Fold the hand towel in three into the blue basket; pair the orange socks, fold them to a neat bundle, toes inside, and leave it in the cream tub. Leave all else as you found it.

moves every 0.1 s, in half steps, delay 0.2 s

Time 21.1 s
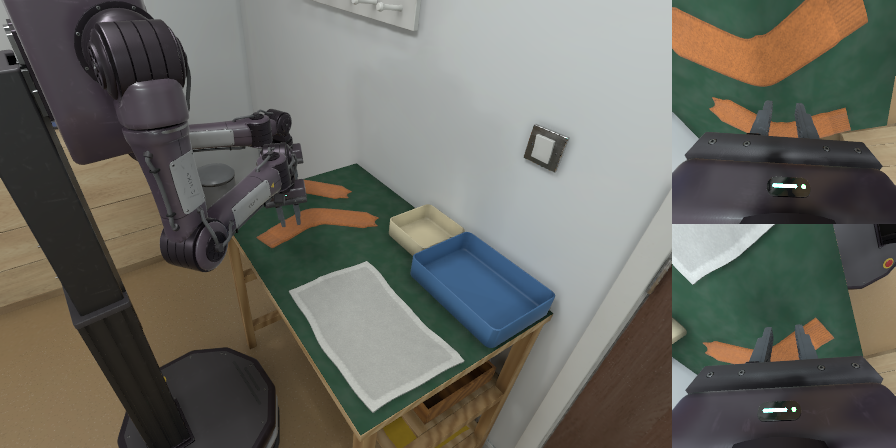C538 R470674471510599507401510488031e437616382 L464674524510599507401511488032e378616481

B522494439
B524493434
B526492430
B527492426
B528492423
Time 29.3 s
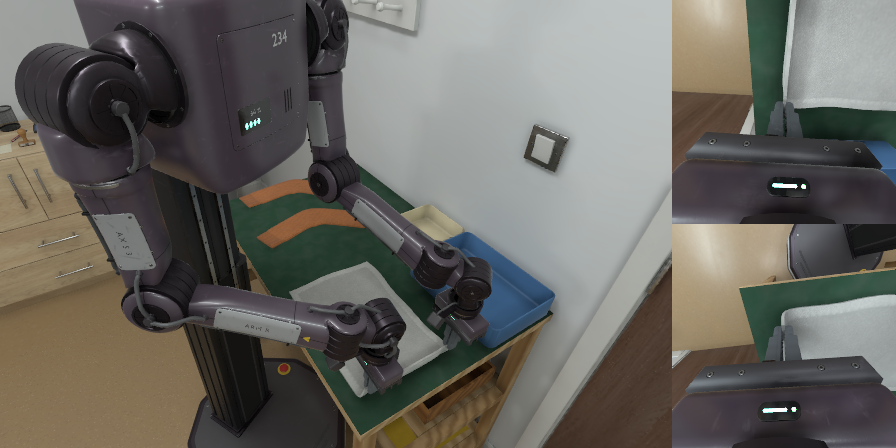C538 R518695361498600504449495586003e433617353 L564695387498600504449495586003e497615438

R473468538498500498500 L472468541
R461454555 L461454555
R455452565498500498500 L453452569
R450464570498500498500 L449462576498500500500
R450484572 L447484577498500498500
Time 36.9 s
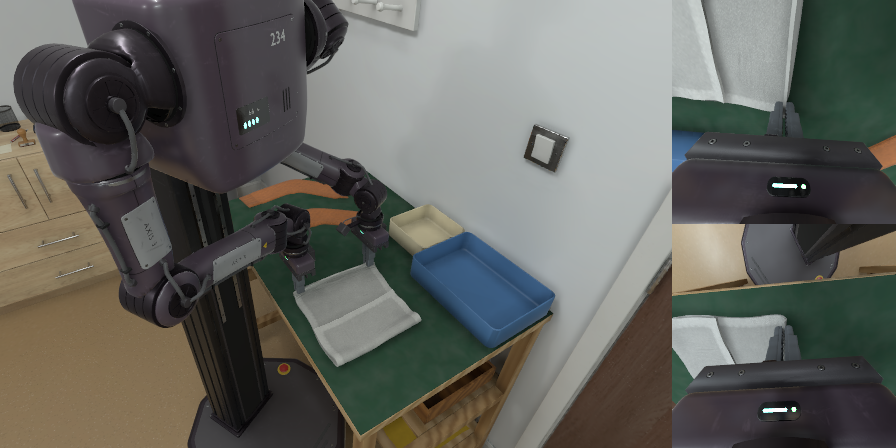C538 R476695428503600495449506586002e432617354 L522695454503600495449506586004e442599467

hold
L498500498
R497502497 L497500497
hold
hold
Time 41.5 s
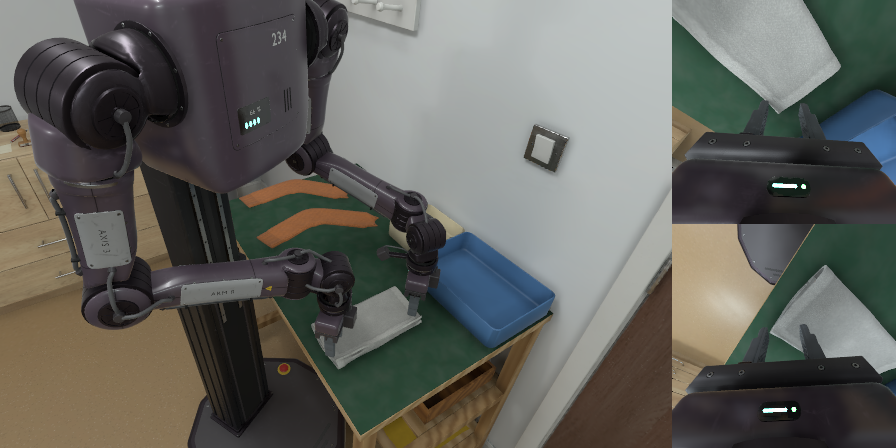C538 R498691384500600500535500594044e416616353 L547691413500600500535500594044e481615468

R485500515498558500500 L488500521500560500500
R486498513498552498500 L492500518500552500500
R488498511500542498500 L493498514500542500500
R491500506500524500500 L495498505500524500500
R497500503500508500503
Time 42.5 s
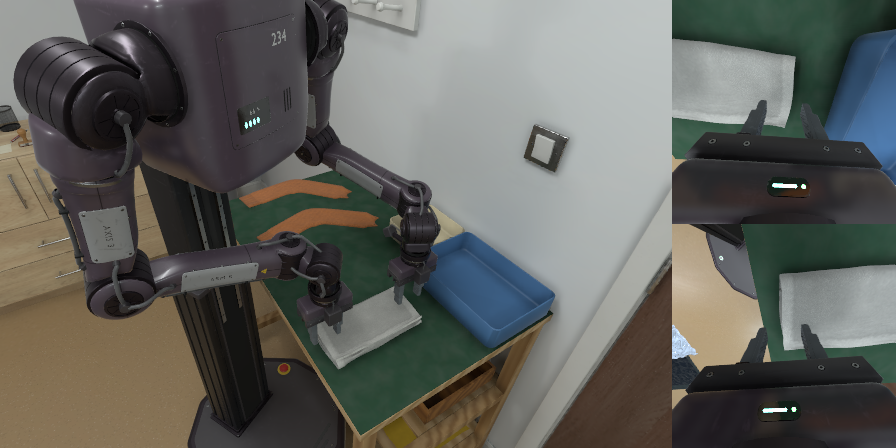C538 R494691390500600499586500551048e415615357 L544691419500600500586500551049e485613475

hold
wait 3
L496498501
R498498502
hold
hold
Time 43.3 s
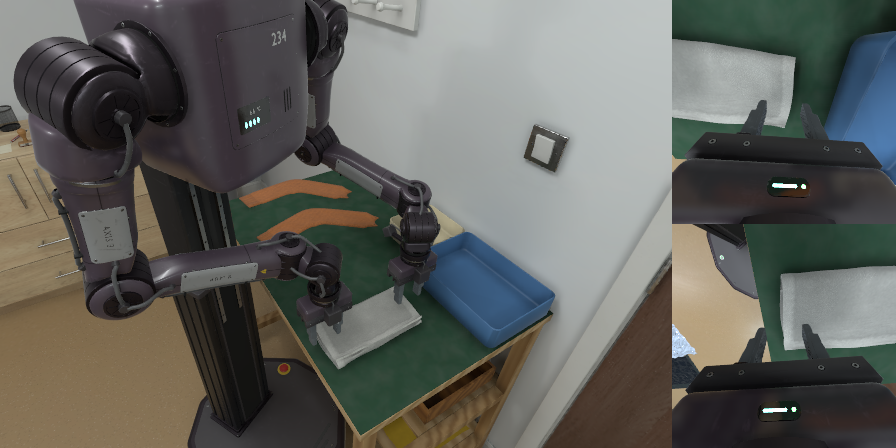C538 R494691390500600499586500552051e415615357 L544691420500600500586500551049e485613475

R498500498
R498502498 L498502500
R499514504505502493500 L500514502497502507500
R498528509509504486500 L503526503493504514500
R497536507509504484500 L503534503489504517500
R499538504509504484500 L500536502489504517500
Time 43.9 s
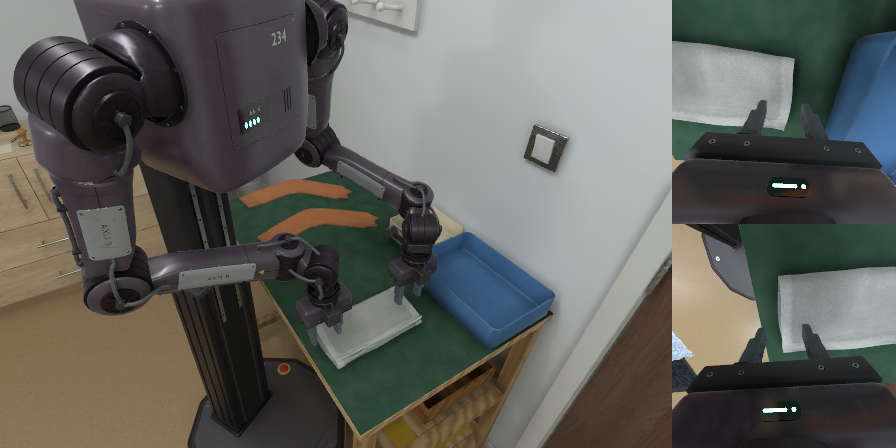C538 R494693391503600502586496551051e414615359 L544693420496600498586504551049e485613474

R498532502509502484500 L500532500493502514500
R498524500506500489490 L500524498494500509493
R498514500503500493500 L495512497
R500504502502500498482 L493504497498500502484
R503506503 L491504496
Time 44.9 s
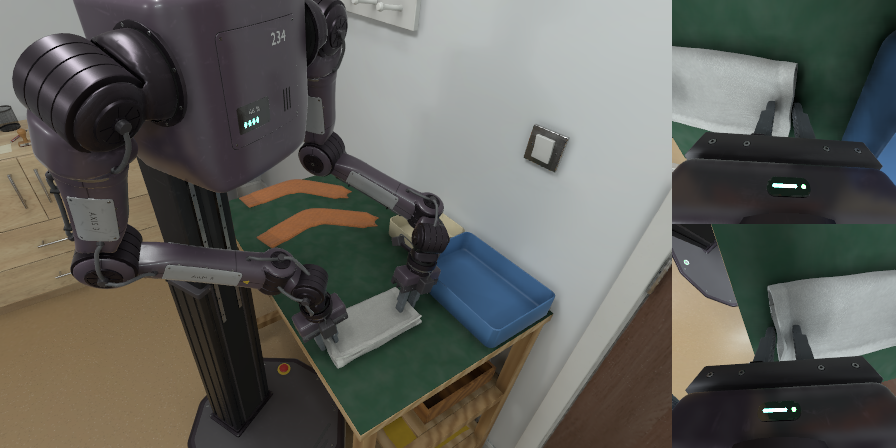C538 R496701393517598509585481548018e407612369 L543702419483598490586520548019e490615467

R502504502498500502492 L491504496500498500492
R500504500500500502494 L494504499500500500495
R500504502500500500494 L494504499
R502504502498500500495 L491504498
R502504502498500500495 L491504498
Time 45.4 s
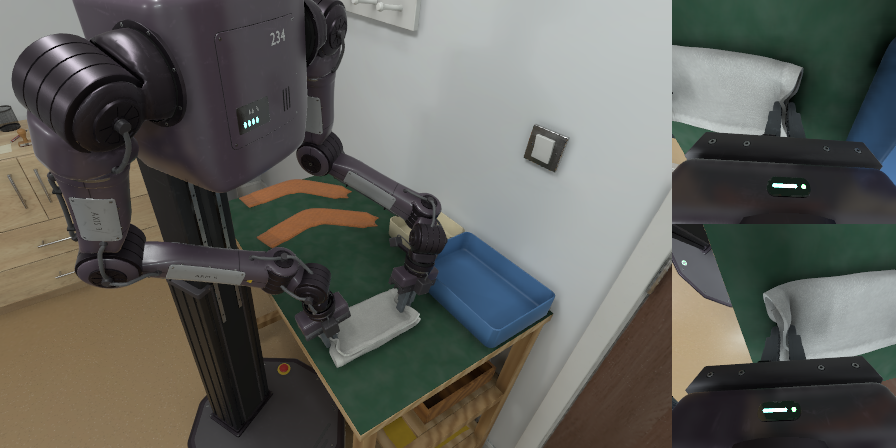C538 R497701394517598510586481548010e408612370 L542701419483598490586520548007e489615467

R502504502500500500495 L491504498
hold
R500502500 L491502498500500498500
R500488500 L494488499500500492500
R498470500 L496472501499500486500
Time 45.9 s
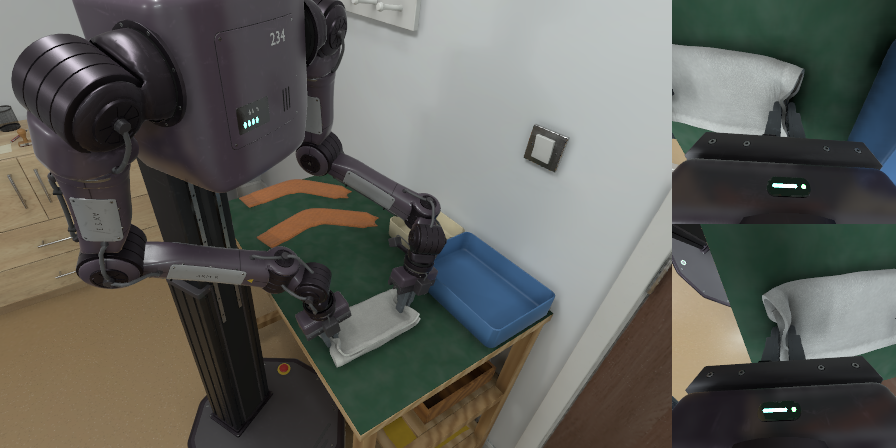C538 R498701394517598509586481548010e408612370 L542701418483598490586519548007e489615467

R496462499e492500481 L498462502498498482500
R493462497 L500460502498498482500
R493476497 L498474500
R496492499 L498492498499500496500
L500500498
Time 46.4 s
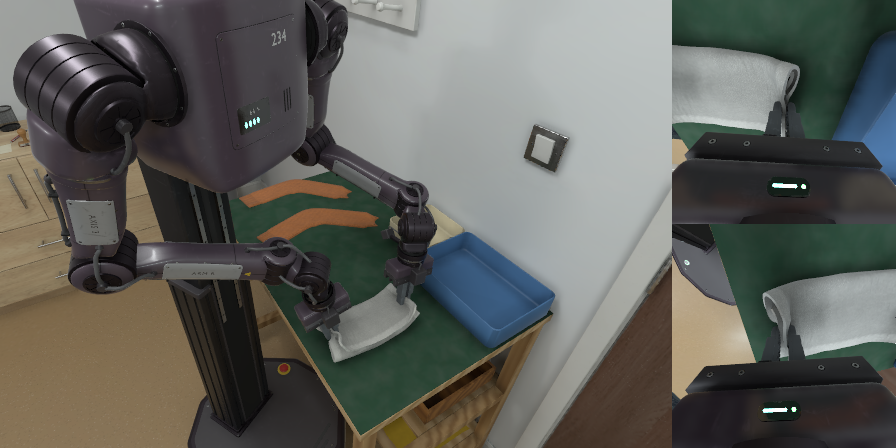C538 R497693394517598509585481548010e406612366 L542693419496599489587509548007e482613475

hold
hold
hold
B500500501
L498498500 B500500507
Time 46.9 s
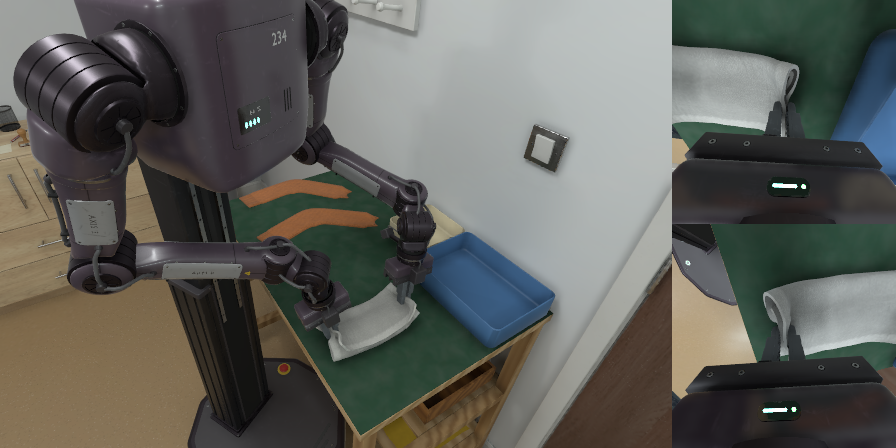C538 R497693394517598509586481548010e406612366 L542693419497599489587508549007e482613476

B501500517
B503500529
B504500539
B504500548
B504500555
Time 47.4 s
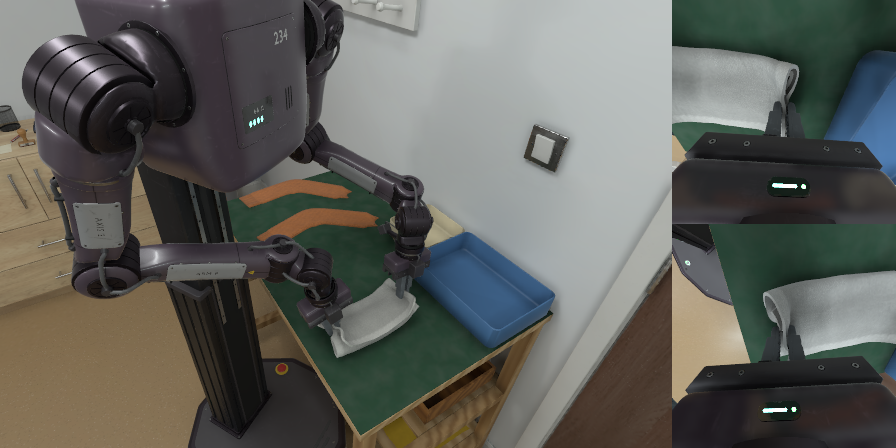C538 R499693397516598510582481554010e409612364 L542693425498599488584508554007e479613477

B505500563
B505500569
B506501573
B506501576
B506500577
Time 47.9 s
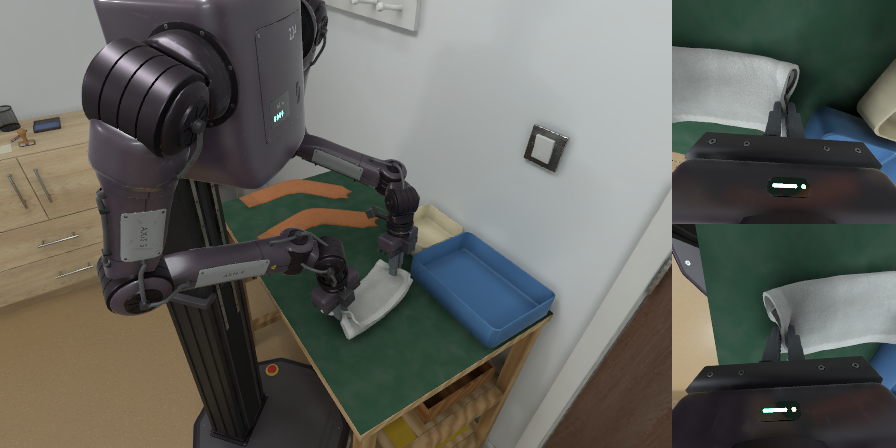C538 R504693409514598514567481571009e423612356 L538693446500599488569508572007e466612482

B506500577
B506500576
B506500573
B506500568
B505500562
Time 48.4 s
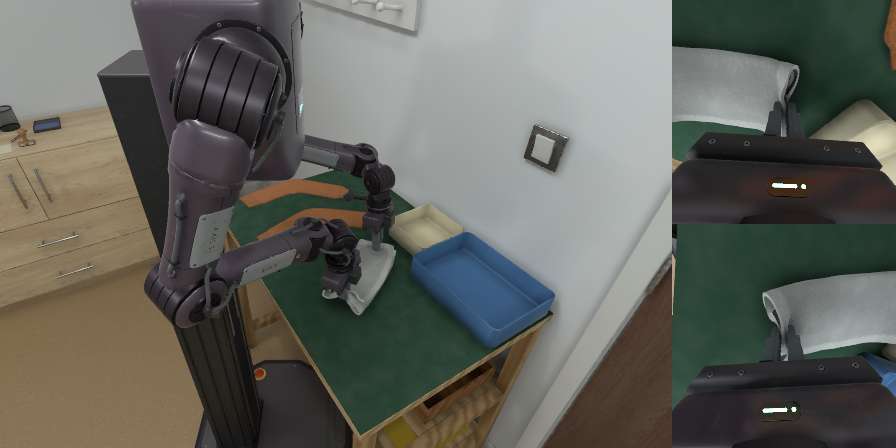C538 R505693425509598517544481588008e443612351 L528693471504599489545508589007e448612485

B504500555
B504500547
B503500538
B502500528
B501500517
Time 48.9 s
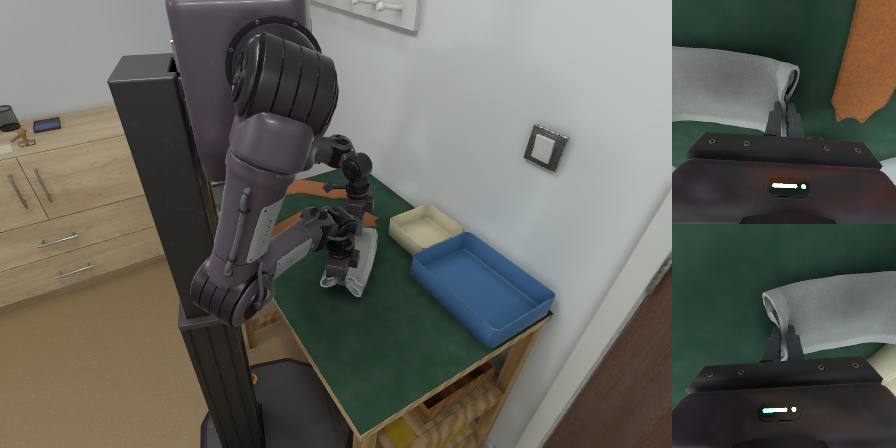C538 R504693437505598518524481595008e460612351 L516693486506599490525508597007e434612482

hold
hold
hold
hold
hold
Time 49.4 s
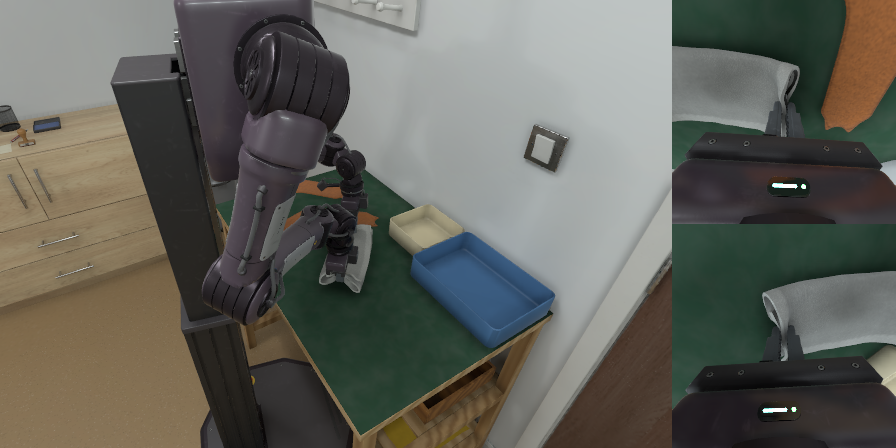C538 R503693439504598519520481596008e464612352 L513693489507599490521508598007e430612481

R507476494500498500500 L503476497501496496500
R517452492500496500500 L509452494504494489500
R528430488500492498500 L514428491506492482500
R539416483497488497500 L522414487506488478500
R561422477494486489500 L533420483504482481500
R580440473490482484500 L547440480503478485500
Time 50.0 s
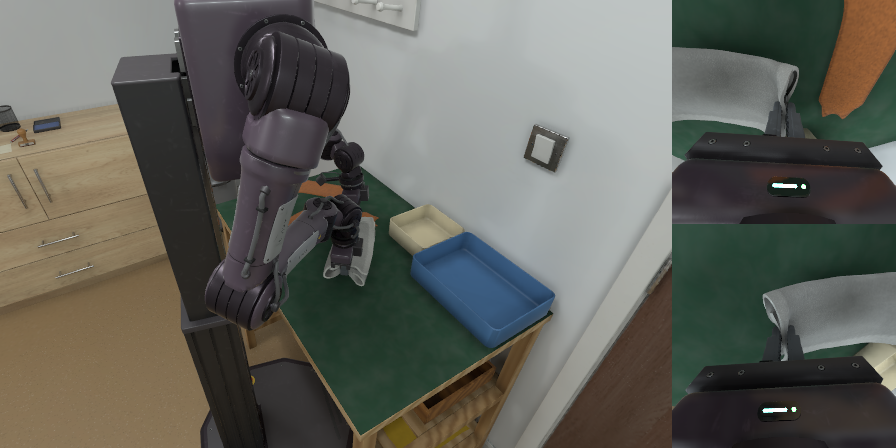C538 R505686438504598519518481597008e467612349 L514686488512599492518505598007e426611479

R596466471485480479500 L556466474502476491500
R602488470481478477500 L559486471501476496500
R606498469481478479500 L561498471502476500500
R602498472486478483500 L561500471502476500500
R602500472490478490500 L560500467500476500500
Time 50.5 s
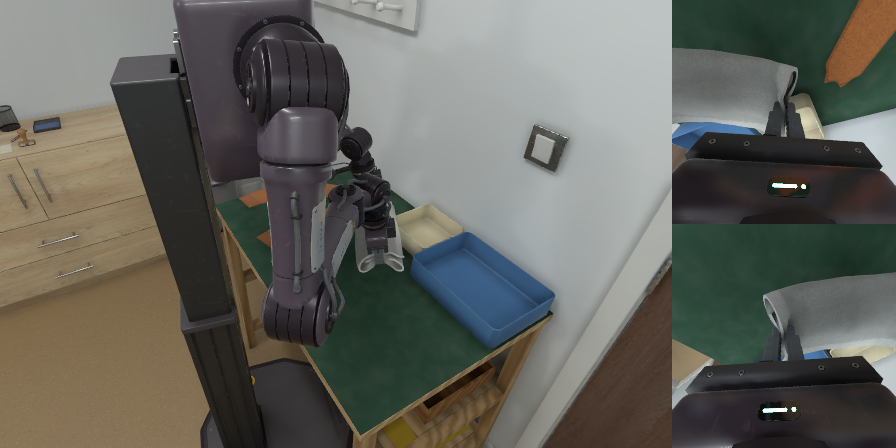C538 R529671431518598509497491600008e489614343 L528670482527596500498501600006e427612478

R602500472495478495500 L562500464500476502500
R602502470498480498500 L564500466500478502500
R604502472498480500500 L566500465498480502500
R602504472498478502500 L568502463498480502500
R604502472498480502500 L570502463500478502500
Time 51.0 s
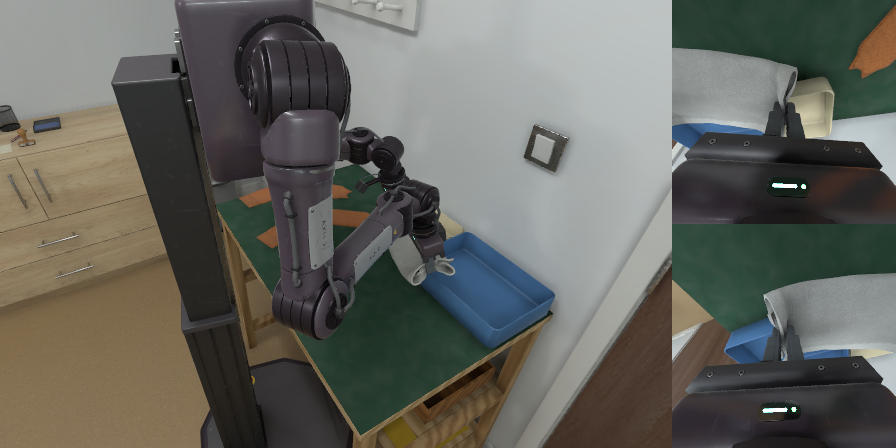C538 R559671423524597506476500597007e489615349 L546671473525597506476500597006e444615484

R605502474498482502500 L570502463498480502500
R603502474498480502500 L570502463498480502500
R599502475498480502500 L569502461498480502500
R595500476498484502500 L568500463498482502500
R574500482500488500500 L553500470498486500500
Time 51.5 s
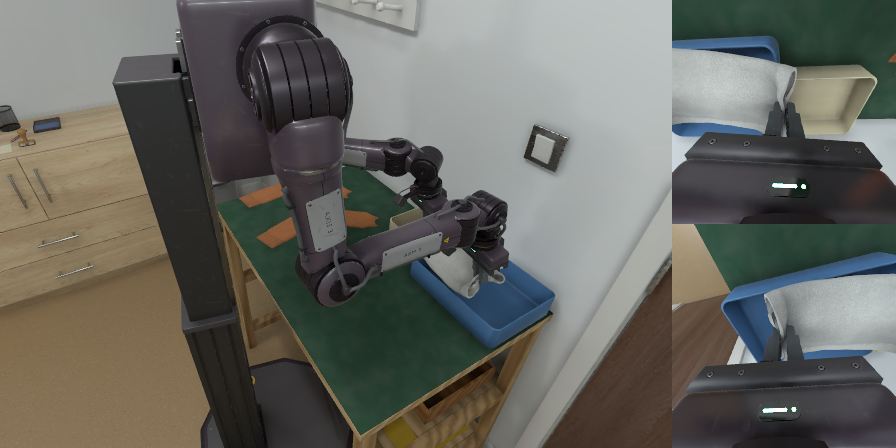C538 R588672416519598509458500591007e498616367 L566672463520598509458500591006e467615480

R550498487500490500500 L535500480500490500500
R523496493 L512498491
hold
L494498501
hold
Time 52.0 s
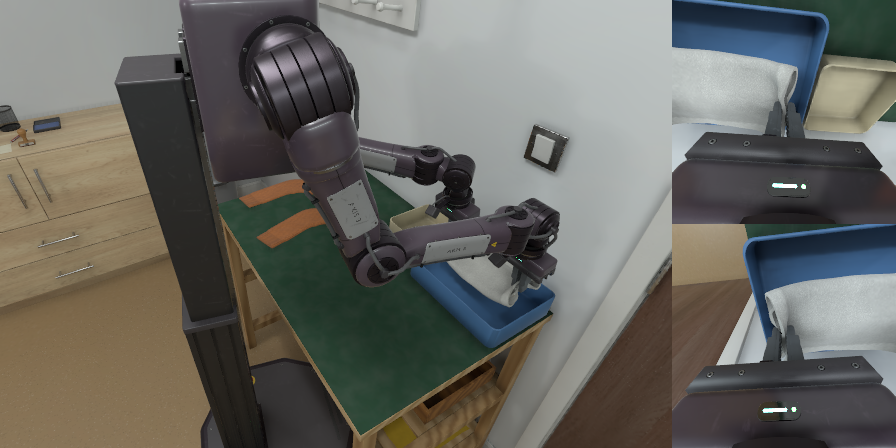C538 R606673412516598511448499585007e513612372 L579673456517598511448500585006e482611475

hold
hold
R500500500 L498500502
L498500502
hold
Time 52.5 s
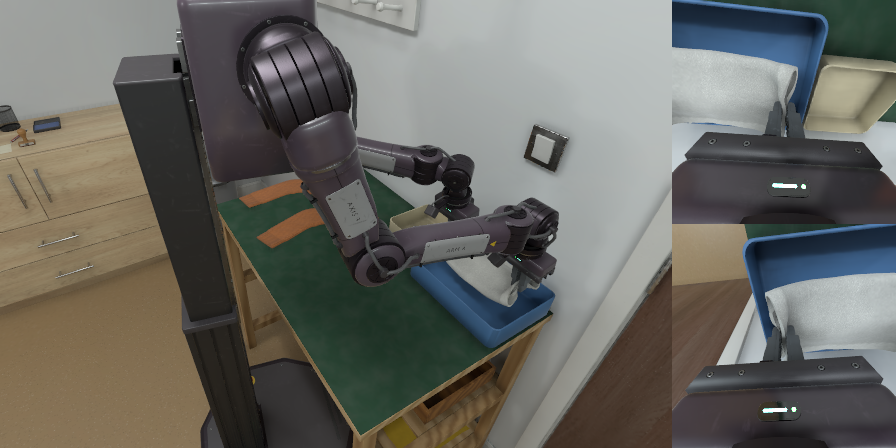C538 R606673412517598511448499586007e513612372 L579673456518598511448500586006e482611475

hold
hold
R496514501 L495514503
R496532501 L493532504
R496544501 L493544504
R496548501500498498500 L497550503
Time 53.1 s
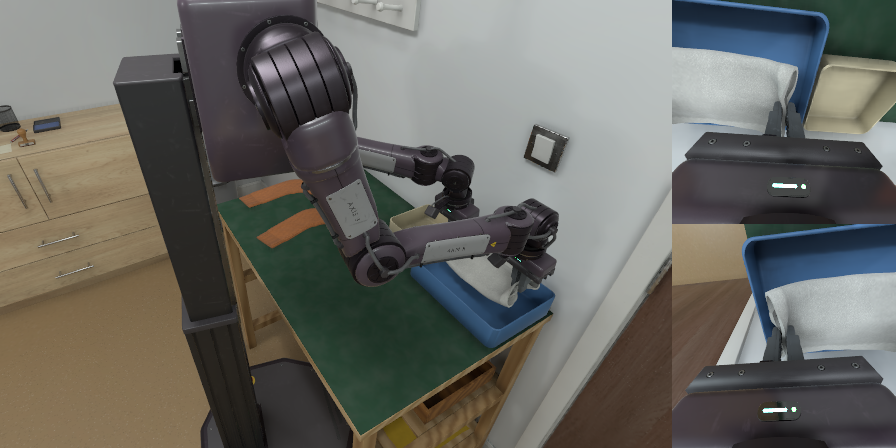C538 R606675412517598511448499586007e513612372 L579674456518598510448500586006e482611475

R496550501 L498552502
R498550498 L496550501
R498548498 L496548501
R498546500 L498548502
R498542500 L498542502
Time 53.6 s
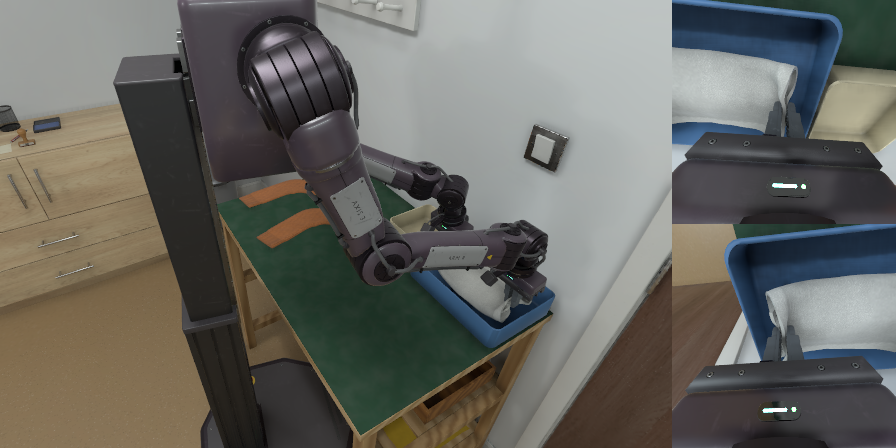C538 R606688412517598511448500585007e515611372 L579688457517598510448500586006e484610474

R498532498 L496532501
R498516498 L496516501
L496504501
hold
hold
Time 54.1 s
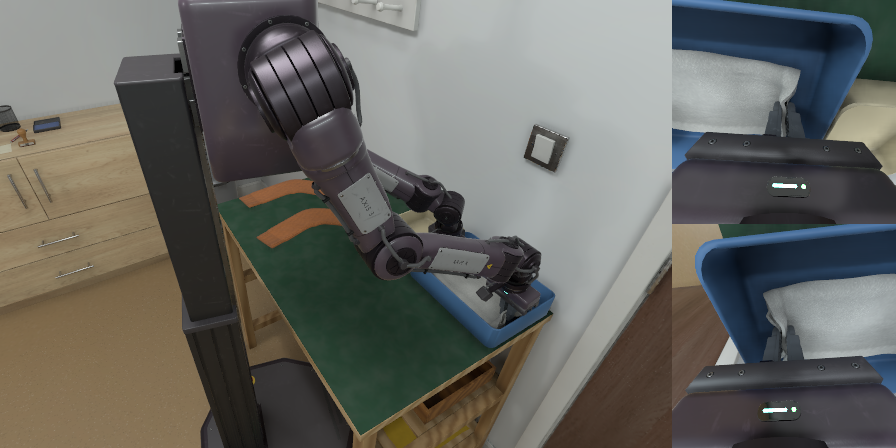C538 R606699412517598511448500585007e519609373 L579699457518598511448500586006e488608472

R498498500500500500521 L496498501500500500522
hold
R498496500
L498496500
R496496501 L498494500
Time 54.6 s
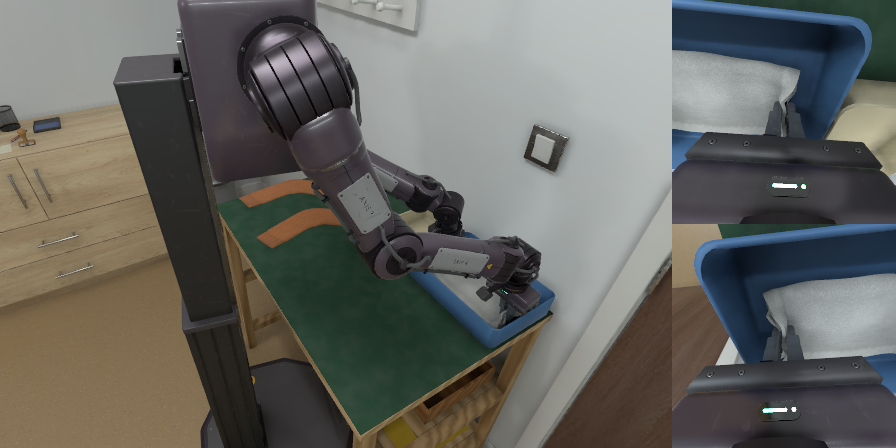C538 R606699412517598511448499585007e519609373 L579698457518598510448500586013e488608472

R496492501 L498492500
R496478501 L496478501
R498460498 L498460500
R498438498 L498438500
R496424501500502500500 L496424501
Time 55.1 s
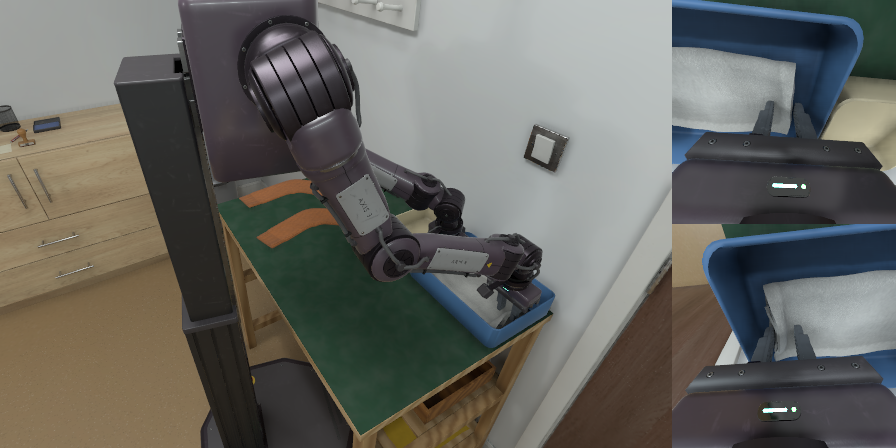C538 R606696412517598511448500585028e518610373 L579696457518598510448500586028e487609472

R491426498501514504500 L488426501500506502500
R490438492503530505503 L477438499501514504503
R487462488504544507500 L467464497501522506500
R485484487504552511500 L460486496502526508500
R485498485504556511500 L458498495500528508500
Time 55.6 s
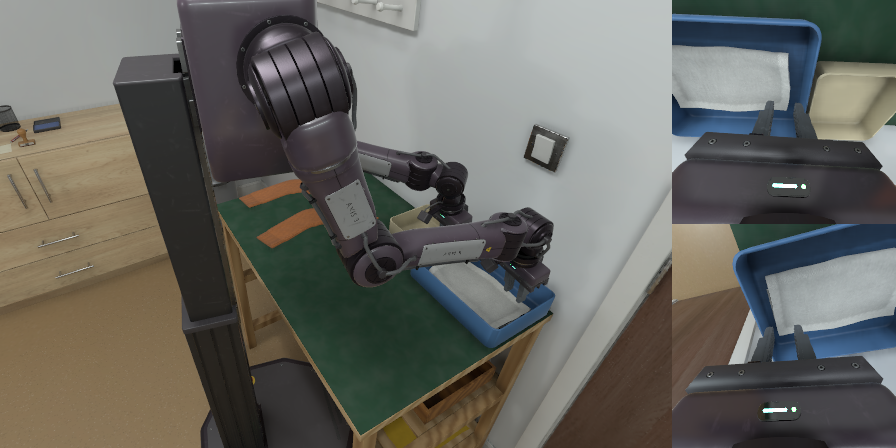C538 R605678411516598510462497592028e512612372 L576677456517598509455499589028e480612475

R482502483504558509500 L458502495500528508500
R482502483504558509500 L458504495500528508500
R482502483502558510503 L458502495500528508503
R482502483502558508500 L456502495500528508500
R482502483502558508500 L458502495499528506500
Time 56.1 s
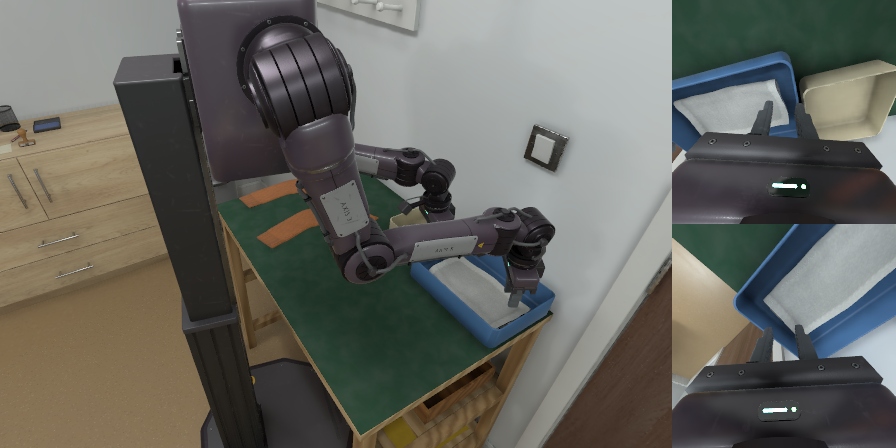C538 R601677406511599507516491598034e509613375 L564677455511599506480497598034e472614475

R482502483502558508500 L458502495499528506500
R484502483500558508503 L458504495499528506503
R484502483499558506500 L458504495499528506500
R484500483499558506500 L458502495497528507500
R482502483497558507500 L458502495497528507500
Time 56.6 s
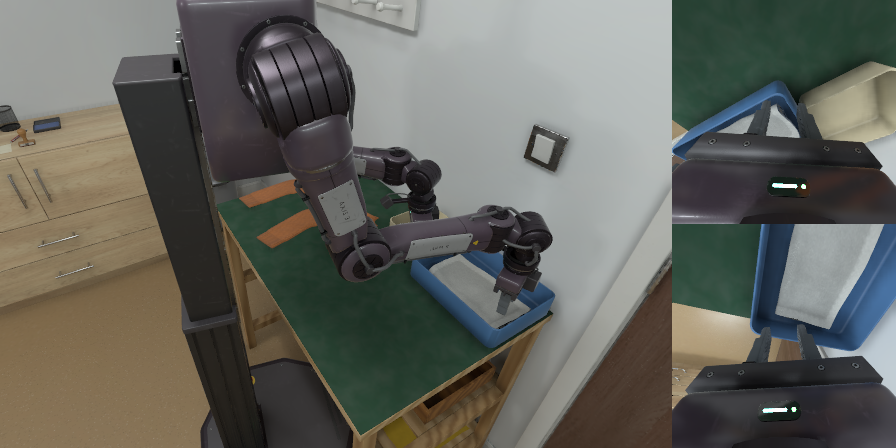C538 R596678402506600503567494574037e507613376 L553678454506600503508497600037e464616475

R483502485497556507503 L458502495497528507503
R485500487497550505500 L464502495497524505500
R487500488499540504500 L472500496499518504500
R492500491498522502500 L483500497500510502500
L494500499
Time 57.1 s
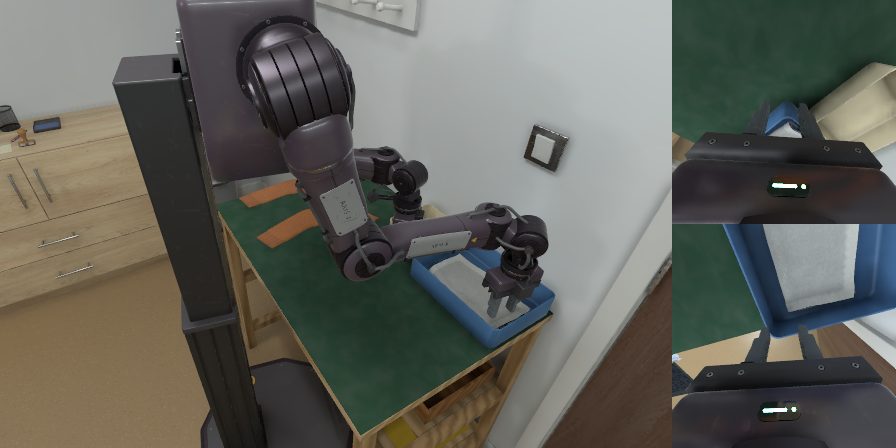C538 R592679398501600500595499531040e508613376 L543679452501600500532500595040e457617472

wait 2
R498498500
hold
L498498498
R496496501 L496498499
L496498499
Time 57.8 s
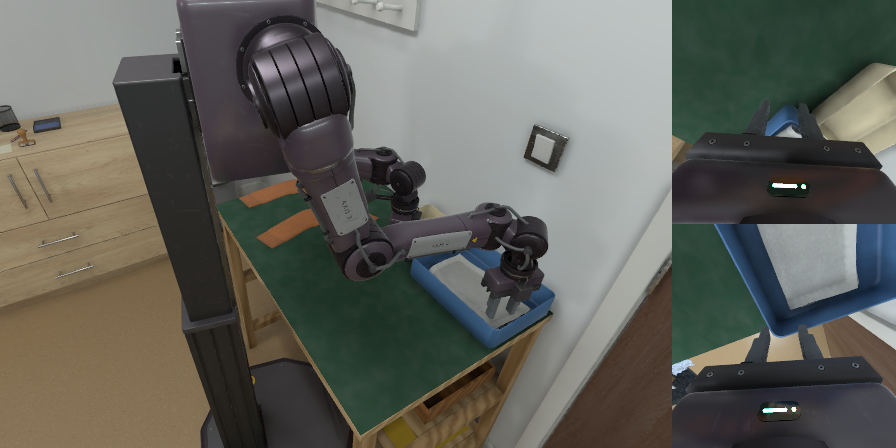C538 R592679397500600499597500525040e508613376 L542679452501600500535500594040e456617472

hold
hold
B500500501
B499503508
B497507521
B495511536
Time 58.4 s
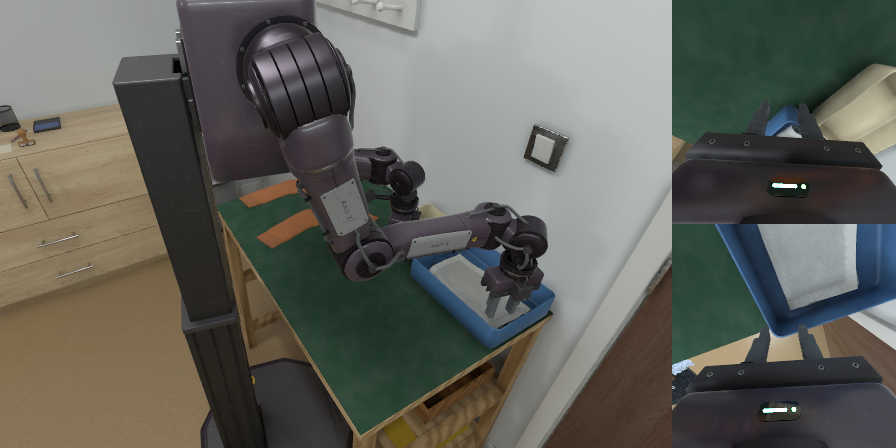C538 R592679398500600499597500525040e508613376 L541679452501600500535500594040e455617472

B493515549
B491519559
B490522566
B489523569
B489522570
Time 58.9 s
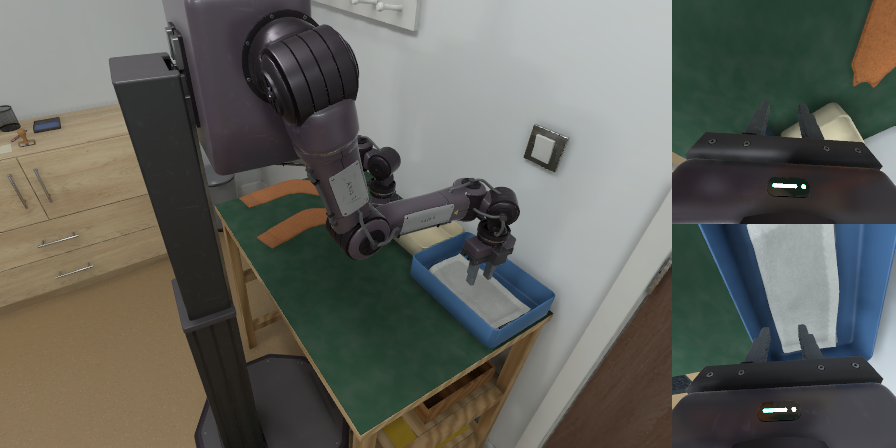C538 R586679428500600500591500542040e508613390 L527679473501600500518500598040e441617476

B490521568
B491519562
B492517552
B494513540
B496508527
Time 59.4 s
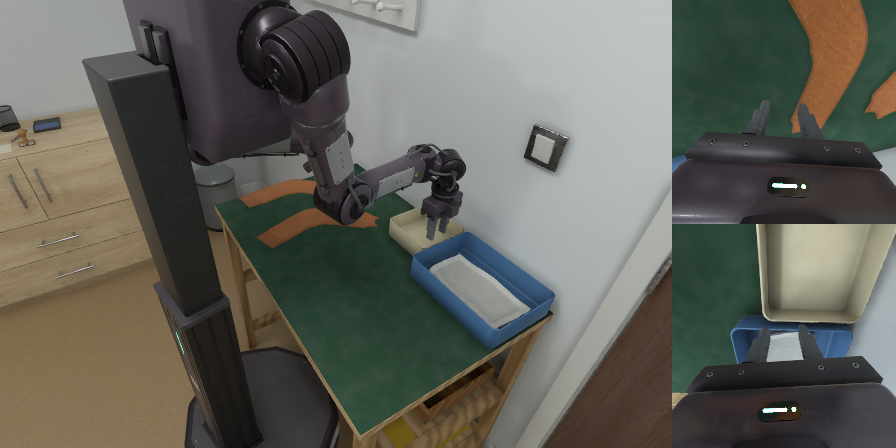C538 R568679470500600499577500563040e502613414 L499679498501600500492500600040e415617480

B498504513
B500503508
B501506517
B502511532
B502516546
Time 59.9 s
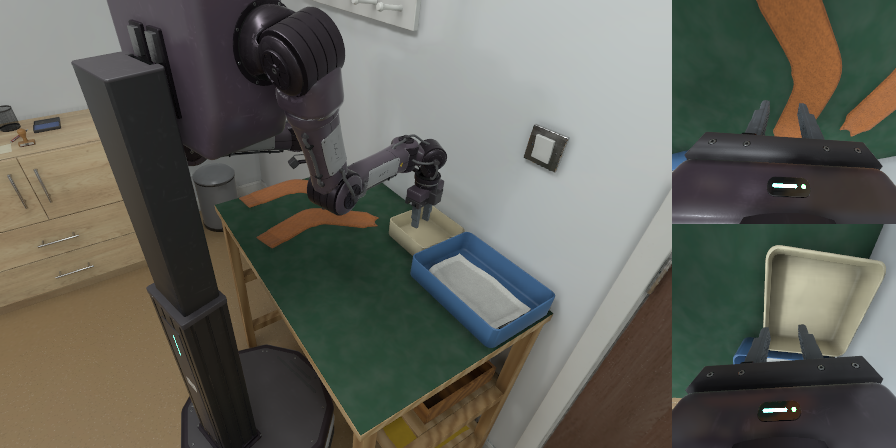C538 R560679482500600500572500569040e498613422 L490679504501600500485500599040e405617480

B501520557
B501524565
B501525570
B501525570
B501524568
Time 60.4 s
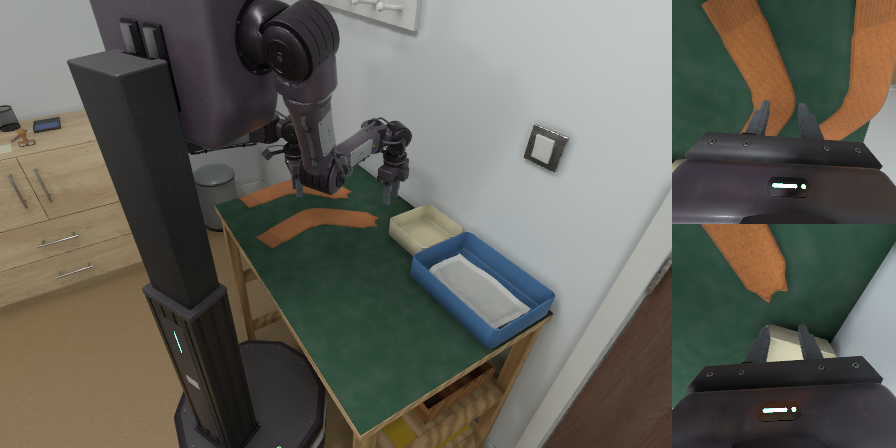C538 R538679514500600500556500583040e491613440 L465679522501600500465500594040e389617480

B502522562
B501518554
B501515543
B501510530
B501505515
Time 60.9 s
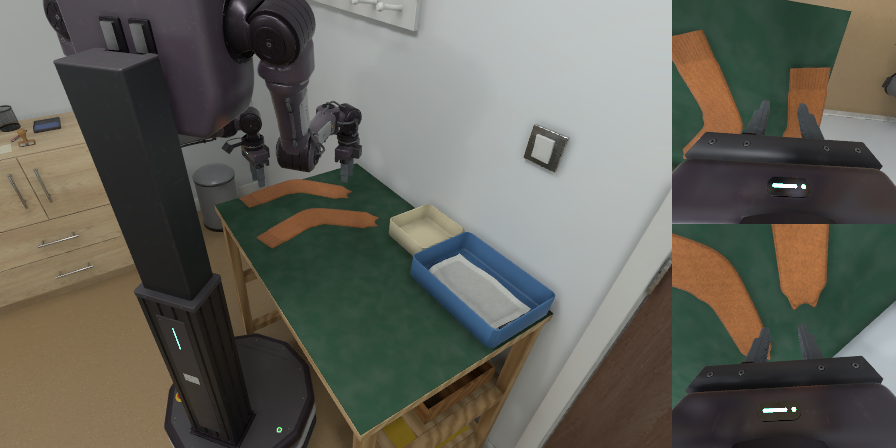C538 R506679545501600500535500594040e477613463 L432679535501600500443500583040e368617476

hold
hold
hold
hold
R496498499
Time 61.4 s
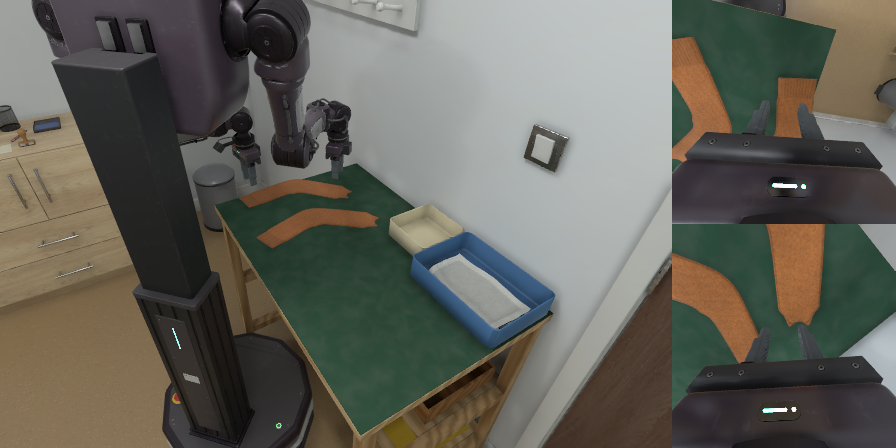C538 R500679549501600500532500595040e473613467 L427679536501600500440500580040e364617475

hold
hold
hold
R500502498 L500502498
R497516497 L499516496
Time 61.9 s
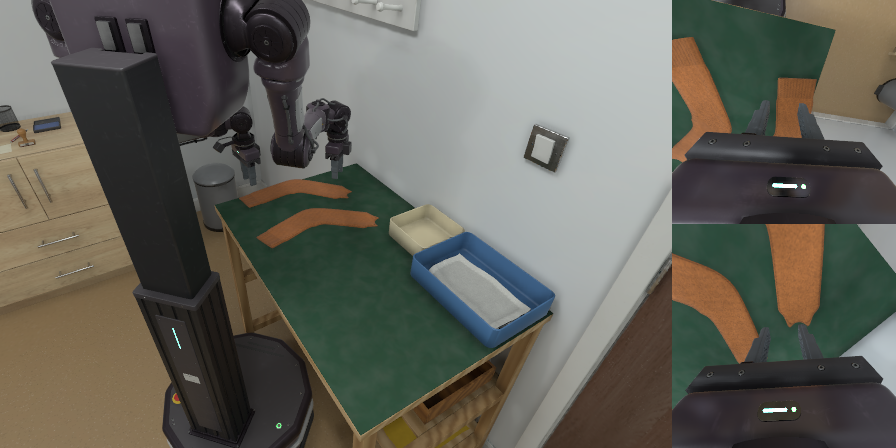C538 R500679549501600500532500595040e473613467 L427679537501600500440500580040e364617475

R497534497 L501534496500498500500
R497552497 L501554496
R495566497 L501568496500498500500
R495568497 L501570496500496500500
R495562497e501494516 L499562496
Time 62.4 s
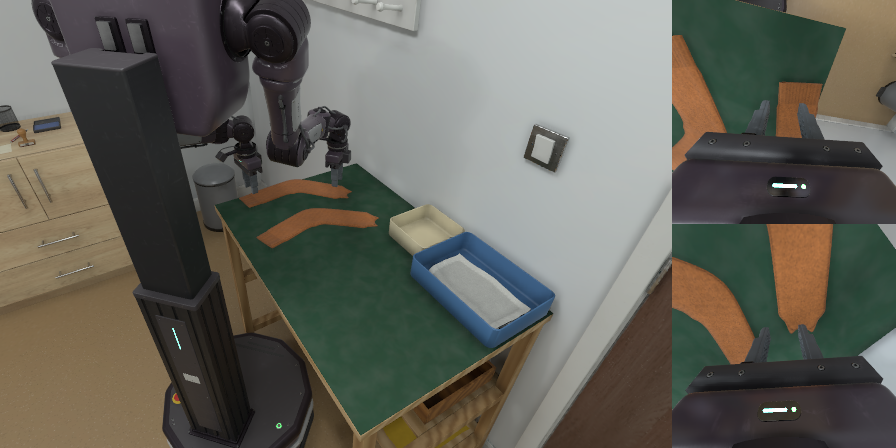C538 R500689549500600499532500595040e470612469 L427689536500600500439500580040e362616478

R497548497e508496510 L501548496
R499532496502502500490 L499532496502500498490
R500516500 L498516498
R500504502500500500481 L494504501500500500481
R501502504 L493502506
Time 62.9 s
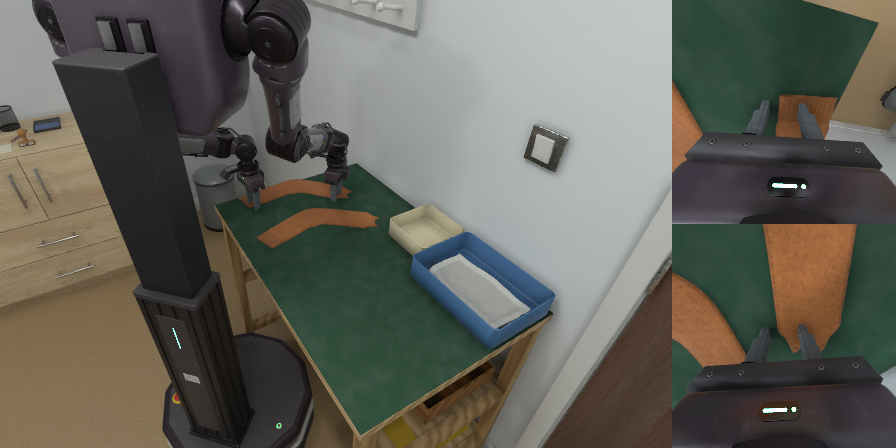C538 R499702549501600500532500595040e469611473 L428702535501600501438500579040e361616484

R502502510500500500472 L493502508500500500477
R504502507 L493502506
R503502503498500500494 L493502504500500500494
R503502503498500500494 L493502506500500500494
R502502502
